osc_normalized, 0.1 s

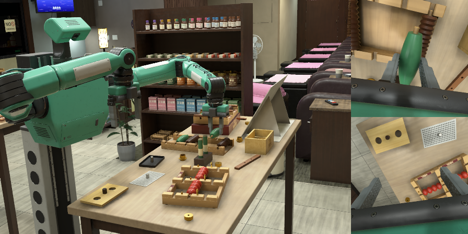R 488 -108 271, 0 0 -100, 0 100 0, 110. L 530 421 96, 0 0 -100, 98 18 0, 36. Base. Camera 1425 -1106 608, -57 78 -24, 81 58 -5

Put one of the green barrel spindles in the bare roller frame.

[0.002, 0.000, -0.001, 0.000, 0.000, 0.000, -1.00, 0.114, -0.092, 0.002, 0.011, -0.004, 0.011, 0.97, 0.000, 0.000, 0.000]
